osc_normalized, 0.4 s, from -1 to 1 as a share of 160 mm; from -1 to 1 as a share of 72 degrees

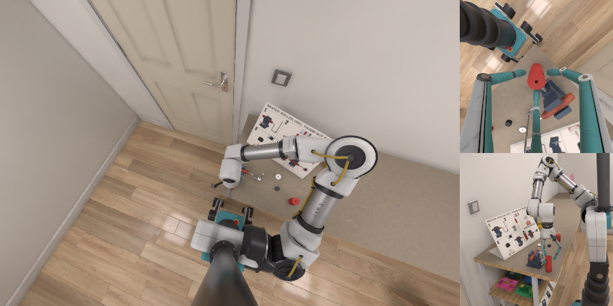R 288 47 93, 0 0 -100, 99 17 0, 54, tips 0 -34 200, 29 17 199, -29 17 200. Base. Camera 148 11 944, 35 10 -93, 26 -97 0

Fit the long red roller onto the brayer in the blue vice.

[-0.004, 0.000, -0.068, -0.001, 0.001, -0.156, 0.38, 0.000, 0.000, 0.000, 0.000, 0.000, 0.000, 0.000, 0.000, 0.000, 0.000, 0.000, 0.000]
